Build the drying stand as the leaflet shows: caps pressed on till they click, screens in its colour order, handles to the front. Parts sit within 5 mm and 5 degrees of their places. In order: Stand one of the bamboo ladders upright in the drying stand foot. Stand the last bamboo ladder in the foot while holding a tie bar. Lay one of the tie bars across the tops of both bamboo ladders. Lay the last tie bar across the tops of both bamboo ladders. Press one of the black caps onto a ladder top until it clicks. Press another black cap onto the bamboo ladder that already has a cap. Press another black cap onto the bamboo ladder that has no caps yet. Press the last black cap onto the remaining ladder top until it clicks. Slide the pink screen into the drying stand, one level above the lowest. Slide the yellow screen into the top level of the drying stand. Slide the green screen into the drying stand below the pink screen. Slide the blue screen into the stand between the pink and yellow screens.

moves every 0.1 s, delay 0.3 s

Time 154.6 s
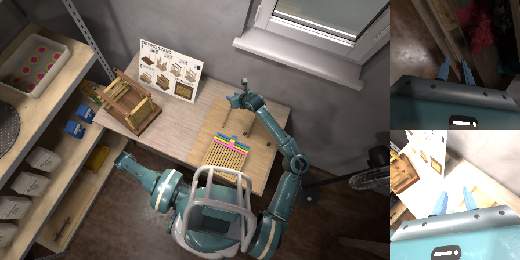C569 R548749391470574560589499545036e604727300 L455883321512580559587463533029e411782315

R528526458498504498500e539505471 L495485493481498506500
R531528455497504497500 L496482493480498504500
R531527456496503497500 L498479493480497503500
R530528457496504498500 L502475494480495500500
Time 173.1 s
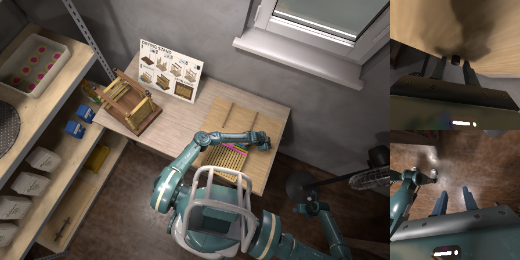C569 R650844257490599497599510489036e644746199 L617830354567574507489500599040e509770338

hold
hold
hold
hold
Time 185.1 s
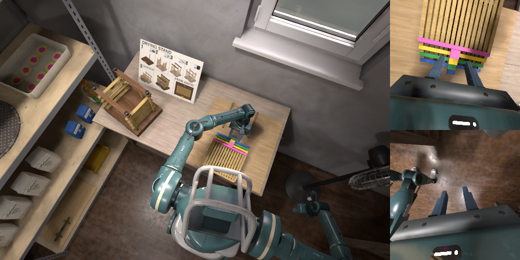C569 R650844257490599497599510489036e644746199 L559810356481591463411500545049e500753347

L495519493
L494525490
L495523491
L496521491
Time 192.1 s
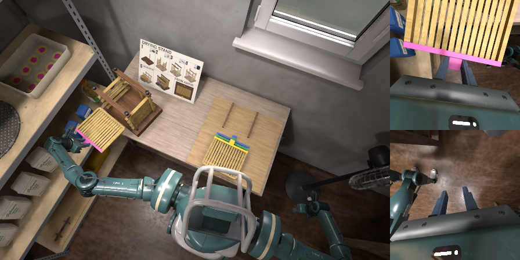C569 R650844257490599497599510489036e644746199 L349802347526591533578500437029e391737281

L505502507501499499500
L510504515
L514504520
L515502520
L518500522
L521500526
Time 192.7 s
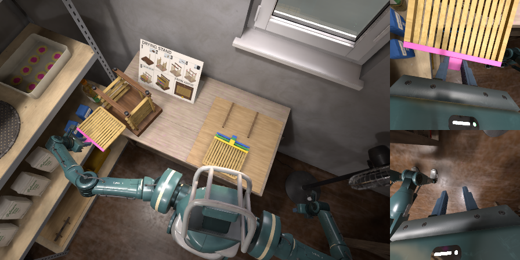C569 R650844257490599497599510489036e644746199 L351803351526590534579500438029e391737282

L525500531
L527500534
L528500535
L528500535
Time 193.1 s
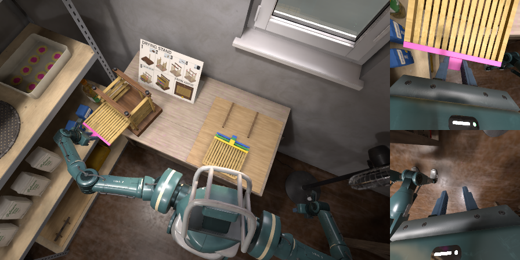C569 R650844257490599497599510489036e644746199 L359803360526591533579500438029e391737286

L528500535
L527501534
L523501528
L518501522
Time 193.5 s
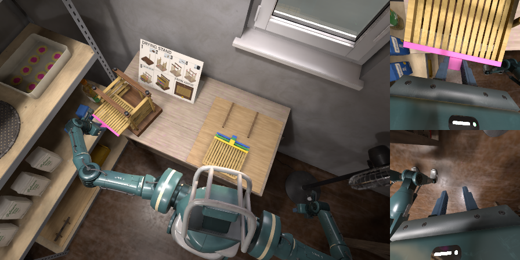C569 R650844257490599497599510489036e644746199 L370803375526591533579500438029e392738294

L513501517
L510502513
L507501508
L504500504
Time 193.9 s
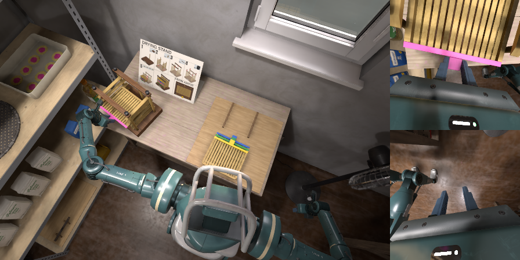C569 R650844257490599497599510489036e644746199 L379804386526590534579500438029e394740300

hold
L500500501
hold
hold
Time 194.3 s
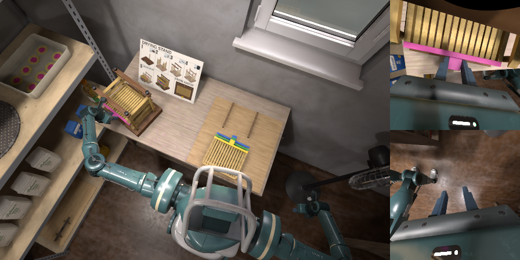C569 R650844257490599497599510489036e644746199 L382805389526590534579500438029e394741302

L500501500500500500516
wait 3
R500500500
hold
hold
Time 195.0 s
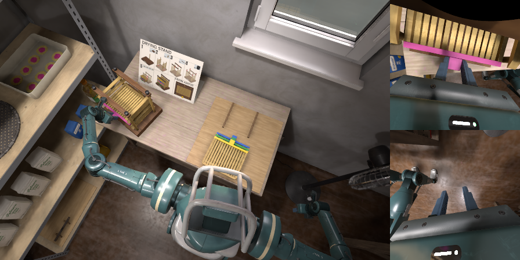C569 R650844257490599497599510489036e644746199 L382805389526590534579500438029e394741302

hold
hold
hold
L500499500503500498500
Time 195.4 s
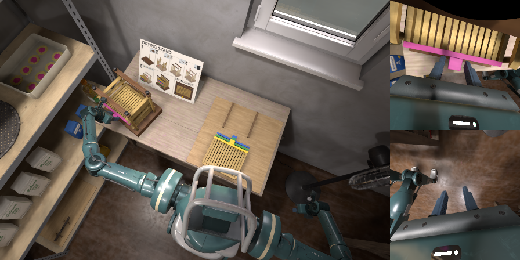C569 R650844257490599497599510489036e644746199 L382805389526590534579500438045e394741302

L500499499507500495500
L499498498510500492500
L500498498512500490500
L501498500513500489500
L502499501513500489500
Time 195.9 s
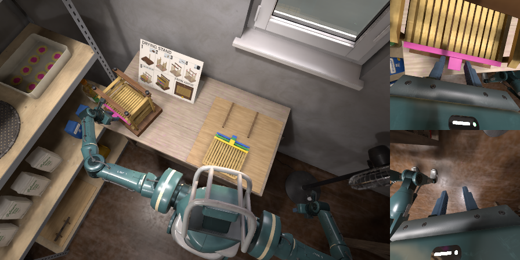C569 R650844257490599497599510489036e644746199 L382804389532586541579500438045e394740299

L502499503512500490500
Re500499500 L503499504511500492500e499511495
L507500507507500494500e498511498
L509500510504500496500e500508503
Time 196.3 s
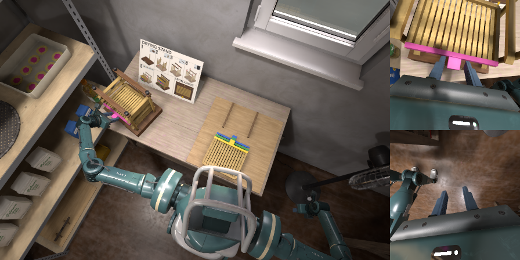C569 R650844257490599497599510489036e644746199 L382804389544571555579500438045e393741296

Re499501499 L506500508e501505503
hold
L502501502
hold
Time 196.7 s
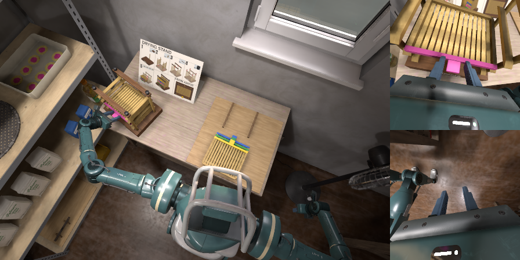C569 R650844257490599497599510489036e643746199 L384804392548564560579500438045e393745296

L500501499
L492499488
Re500499500 L486497474500501501500e495507476
L494497459501504501500e494513457
L513501453501507501500e495512449
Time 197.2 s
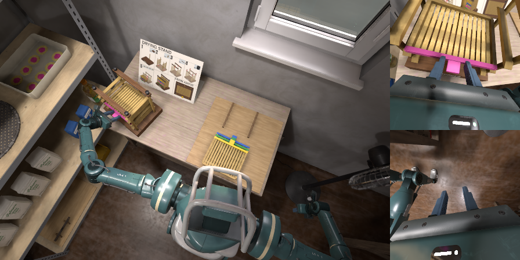C569 R650844257490599497599510489036e643746199 L384804391548564560578500438045e392745295

L530505454501511502500e498506451
L541505459502514503504
L548505464503516504500
L552506468503518504500
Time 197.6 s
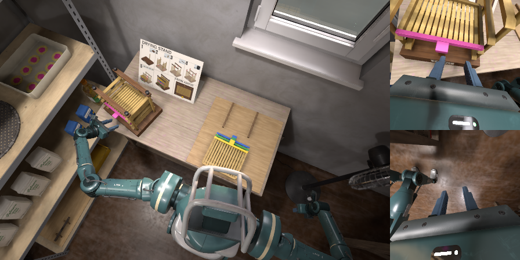C569 R650844257490599497599510489036e644745199 L387804373552564557573502431045e390749276

L552506474502519504500
L551506478502520504500
L550506483502521504500
L548506487503520504500
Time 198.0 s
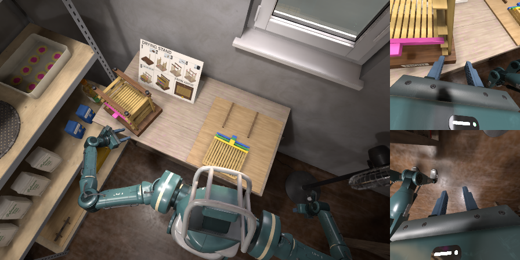C569 R650844257490599497599510489036e643746199 L405806361559565548557509418049e391749266

L546505491503520504500
L545505493503520504500e498500515
L544504496502520504500e498502522
L543504498502520504500
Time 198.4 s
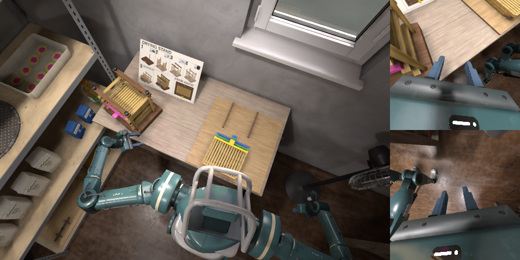C569 R650844257490599497599510489036e644746199 L428809354567568530527516405049e391747266

L542505500503520504500
L540505501503519504500
L540504503503519505500
L540504505503519505500
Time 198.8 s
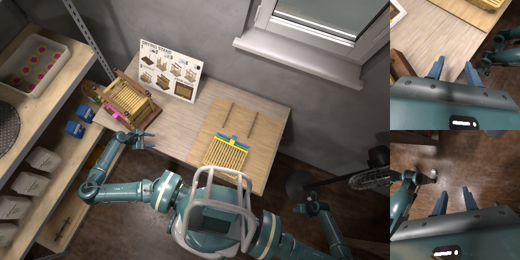C569 R650844257490599497599510489036e644745199 L444810353569571515501519402049e390747273

L539504506503520504500
L538504506503519504500
L537503506503519504500
L538503506503519505500
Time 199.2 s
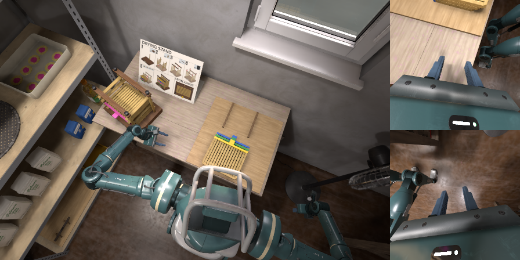C569 R650844257490599497599510489036e644745199 L463812355565576497469523408049e392746294

L538503506503519505500
L538502506503519504500
L538501506503519504500
L538501506503520504500
